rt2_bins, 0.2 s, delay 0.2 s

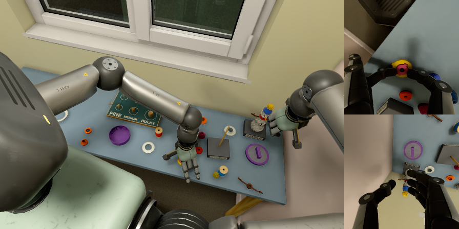R 578 -439 255, 35 -15 -93, -35 89 -28, 25, tips 0 -22 145, 23 20 147, 0 20 147, -23 20 147. L 420 -147 10, -2 -3 -100, 66 75 -3, 18, tips 0 20 129, 23 -92 138, 0 -16 131, -23 -92 138. Camera 50 -213 874, 54 20 -82, 40 -91 5

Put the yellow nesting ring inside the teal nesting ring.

0 128 128 128 128 128 128 203 128 128 128 128 128 128 128 128 128 128 128 128 128 128 132 128 128 128 210 128 129 128 128 127 127 128 127 128 128 127 127
